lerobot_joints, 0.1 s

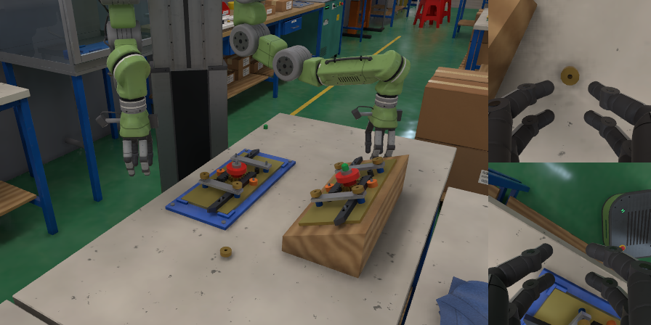R joints -5 -18 71 61 118 151 -51, 478 -161 100, 0 0 -100, -99 11 0, 34, tips 19 -25 147, 18 25 147, -18 26 147, -18 -25 147. L joints 43 -2 62 43 47 -130 -5, 422 509 52, 0 -1 -100, -98 17 0, 36, tips 19 27 147, 18 -25 147, -18 -25 147, -18 25 147. Torso joints 708. Base. Camera 1471 -79 598, -88 16 -45, 18 98 0
{"right_j1.pos": -4.9, "right_j2.pos": -17.9, "right_j3.pos": 71.0, "right_j4.pos": 60.6, "right_j5.pos": 117.7, "right_j6.pos": 150.8, "right_j7.pos": -51.4, "right_grip.pos": 27, "right_thumb_x.pos": 18.9, "right_thumb_y.pos": -25.1, "right_thumb_z.pos": 147.0, "right_index_x.pos": 18.4, "right_index_y.pos": 25.3, "right_index_z.pos": 146.6, "right_middle_x.pos": -18.4, "right_middle_y.pos": 25.5, "right_middle_z.pos": 146.7, "right_ring_x.pos": -18.4, "right_ring_y.pos": -25.4, "right_ring_z.pos": 146.8, "left_j1.pos": 42.6, "left_j2.pos": -2.2, "left_j3.pos": 62.0, "left_j4.pos": 43.2, "left_j5.pos": 47.4, "left_j6.pos": -130.1, "left_j7.pos": -5.4, "left_grip.pos": 28, "left_thumb_x.pos": 18.5, "left_thumb_y.pos": 27.1, "left_thumb_z.pos": 146.8, "left_index_x.pos": 18.4, "left_index_y.pos": -24.6, "left_index_z.pos": 146.6, "left_middle_x.pos": -18.4, "left_middle_y.pos": -24.9, "left_middle_z.pos": 146.6, "left_ring_x.pos": -18.4, "left_ring_y.pos": 25.1, "left_ring_z.pos": 146.8, "t1.pos": 707.6, "forward.pos": 0.0, "left.pos": 0.0, "turn_left.pos": 0.0}

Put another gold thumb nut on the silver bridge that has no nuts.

{"right_j1.pos": -5.0, "right_j2.pos": -17.9, "right_j3.pos": 71.1, "right_j4.pos": 60.6, "right_j5.pos": 117.7, "right_j6.pos": 150.8, "right_j7.pos": -51.4, "right_grip.pos": 28, "right_thumb_x.pos": 18.9, "right_thumb_y.pos": -24.7, "right_thumb_z.pos": 146.7, "right_index_x.pos": 18.4, "right_index_y.pos": 25.4, "right_index_z.pos": 146.3, "right_middle_x.pos": -18.4, "right_middle_y.pos": 25.1, "right_middle_z.pos": 146.6, "right_ring_x.pos": -18.4, "right_ring_y.pos": -25.6, "right_ring_z.pos": 146.5, "left_j1.pos": 42.3, "left_j2.pos": -2.4, "left_j3.pos": 59.8, "left_j4.pos": 44.2, "left_j5.pos": 45.1, "left_j6.pos": -127.1, "left_j7.pos": -7.2, "left_grip.pos": 28, "left_thumb_x.pos": 18.5, "left_thumb_y.pos": 25.7, "left_thumb_z.pos": 146.8, "left_index_x.pos": 18.4, "left_index_y.pos": -25.5, "left_index_z.pos": 146.9, "left_middle_x.pos": -18.4, "left_middle_y.pos": -25.8, "left_middle_z.pos": 146.8, "left_ring_x.pos": -18.4, "left_ring_y.pos": 25.9, "left_ring_z.pos": 147.0, "t1.pos": 707.7, "forward.pos": 0.1, "left.pos": 0.0, "turn_left.pos": 0.0}
